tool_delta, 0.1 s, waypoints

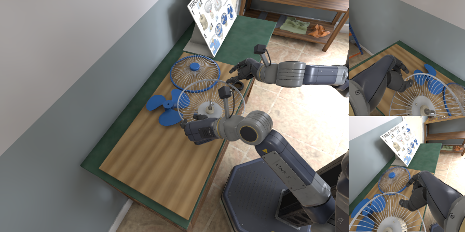R 164 571 548, -72 67 17, 32 11 94, 28, tips 15 18 125, 15 78 125, 7 44 68, -10 41 60, -22 40 54. L 1 568 356, -20 65 73, 92 -12 36, 10, tips 16 -30 124, 16 -66 125, 6 -43 70, -10 -41 60, -22 -40 55. Base. Camera 757, -8 83 55, 100 10 0

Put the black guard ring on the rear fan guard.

R507503498502494497519t500487500i500512500m500500506r500500505l500500503 L510499498490491512501t499502500i500499500m500500502r500500505l501501504 B501499500
